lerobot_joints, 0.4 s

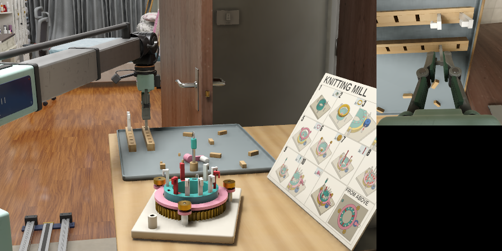R joints -24 92 260 260 0 -92 -117, 948 394 80, 0 0 -100, 64 77 1, 12. Torso joints 666. Base. Camera -260 -863 479, 72 64 -24, 66 -75 -1
{"j1.pos": -23.7, "j2.pos": 91.9, "j3.pos": 260.1, "j4.pos": 260.1, "j5.pos": 0.2, "j6.pos": -91.6, "j7.pos": -116.6, "grip.pos": 12, "t1.pos": 666.1, "forward.pos": 0.0, "left.pos": 0.0, "turn_left.pos": 0.0}

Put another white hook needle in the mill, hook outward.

{"j1.pos": -23.6, "j2.pos": 93.3, "j3.pos": 260.1, "j4.pos": 260.1, "j5.pos": 0.2, "j6.pos": -93.1, "j7.pos": -116.6, "grip.pos": 0, "t1.pos": 666.2, "forward.pos": 0.0, "left.pos": 0.1, "turn_left.pos": 0.0}
